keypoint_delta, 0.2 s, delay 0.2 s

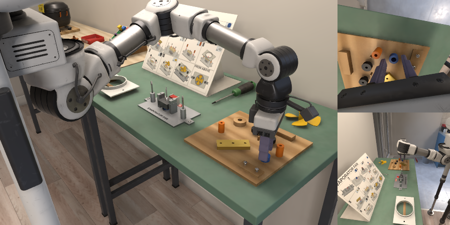R 212 455 609, 0 100 0, -49 0 -87, 37. Base. Camera 483, -3 48 88, 100 6 0

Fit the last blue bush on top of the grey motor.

R499508499489501481512501521
